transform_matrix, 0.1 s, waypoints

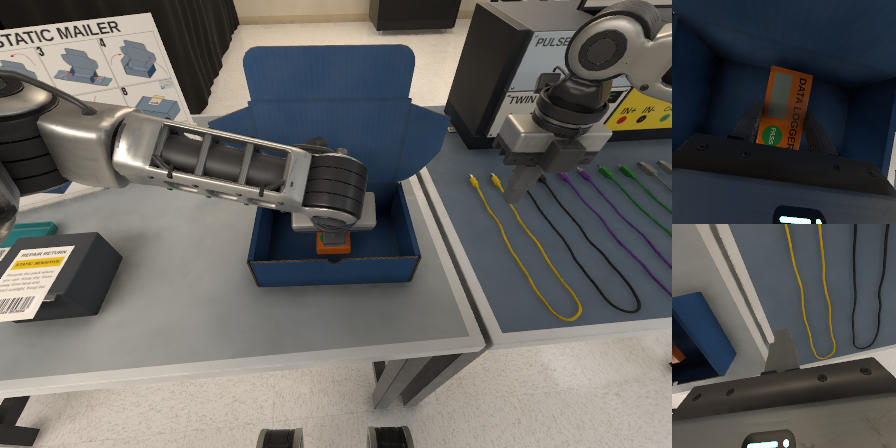R 437 -281 121, 0 0 -100, 0 -100 0, 0. L 437 -1 50, 50 1 -86, 2 -100 0, 55. Base. Head -1 50. Camera 117 -1 432, 65 -1 -76, -2 -100 0
right matrix: 1.000 0.003 -0.004 0.437 0.003 -1.000 0.000 -0.281 -0.004 0.000 -1.000 0.121; gripper: 0.000
left matrix: 0.864 0.019 0.504 0.437 0.016 -1.000 0.011 -0.001 0.504 -0.001 -0.864 0.050; gripper: 0.055
base: 0.000 0.000 0.000
head: -0.017 0.869

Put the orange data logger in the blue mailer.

right matrix: 1.000 0.003 -0.004 0.437 0.003 -1.000 0.001 -0.281 -0.004 -0.001 -1.000 0.121
left matrix: 0.864 0.032 0.502 0.437 0.028 -0.999 0.016 -0.001 0.502 0.000 -0.865 0.022; gripper: 0.065
head: -0.030 0.859
